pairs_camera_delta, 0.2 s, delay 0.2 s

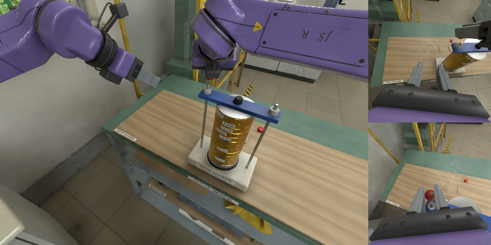R 73 -146 467, 8 3 100, 99 7 -8, 25. L -93 -116 440, 50 17 85, 71 49 -51, 36. Base. Camera 1434, 0 -72 -69

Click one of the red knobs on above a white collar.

R: position x=-5 y=+13 z=-12 grip=-25 | L: position x=+0 y=+0 z=+0 | base forward=+0 left=+0 turn_left=+0.0
